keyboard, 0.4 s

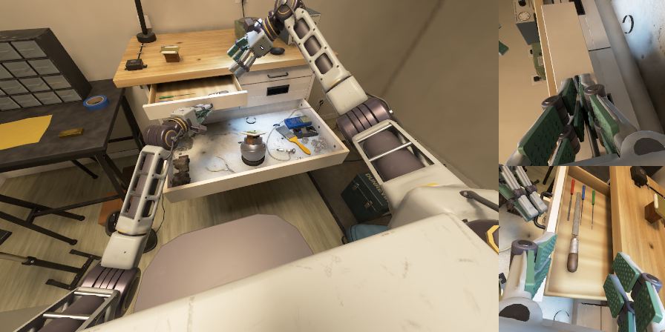R -52 268 703, -74 66 12, -11 -30 95, 70. L -179 399 601, 34 20 92, 7 97 -24, 7. Camera 641, 0 78 62, 100 0 0

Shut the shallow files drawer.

L> a15 w55 x7
